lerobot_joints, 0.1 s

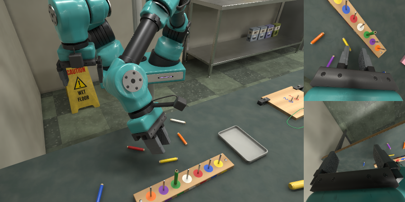R joints -12 22 112 -25 53 28, 553 -236 183, 0 0 -100, 0 100 0, 94. L joints -28 63 76 -59 59 -61, 768 -40 79, 36 37 -86, 80 -59 8, 28. Camera 1130 -121 485, -80 13 -58, 17 98 -1
{"right_j1.pos": -12.0, "right_j2.pos": 22.5, "right_j3.pos": 111.8, "right_j4.pos": -24.9, "right_j5.pos": 52.8, "right_j6.pos": 28.4, "right_grip.pos": 100, "left_j1.pos": -28.5, "left_j2.pos": 62.6, "left_j3.pos": 76.2, "left_j4.pos": -58.8, "left_j5.pos": 58.9, "left_j6.pos": -60.7, "left_grip.pos": 30}

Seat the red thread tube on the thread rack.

{"right_j1.pos": -12.0, "right_j2.pos": 22.5, "right_j3.pos": 111.8, "right_j4.pos": -24.9, "right_j5.pos": 52.8, "right_j6.pos": 28.4, "right_grip.pos": 100, "left_j1.pos": -28.6, "left_j2.pos": 60.8, "left_j3.pos": 75.9, "left_j4.pos": -47.9, "left_j5.pos": 56.6, "left_j6.pos": -65.5, "left_grip.pos": 30}
